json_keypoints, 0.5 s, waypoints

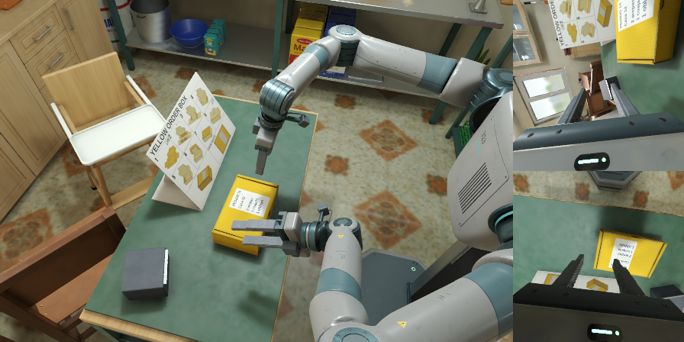R 650 -55 192, 10 0 -100, 3 100 0, 70. L 641 212 219, 91 -2 -41, -41 1 -91, 60. Base. Camera 524 606 1004, 13 -60 -79, -97 -24 2
{"right": {"points": [638.5, -54.1, 311.7, 648.8, -99.8, 192.4, 651.5, -9.3, 192.3]}, "left": {"points": [531.3, 214.7, 267.8, 624.6, 212.1, 182.4, 657.2, 211.5, 255.4]}, "base": [0.0, 0.0, 0.000]}

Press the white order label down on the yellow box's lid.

{"right": {"points": [636.6, -97.5, 333.7, 646.4, -143.6, 214.4, 649.1, -53.1, 214.0]}, "left": {"points": [531.0, 214.3, 268.0, 624.2, 211.7, 182.6, 656.8, 211.2, 255.5]}, "base": [0.0, 0.1, 0.000]}
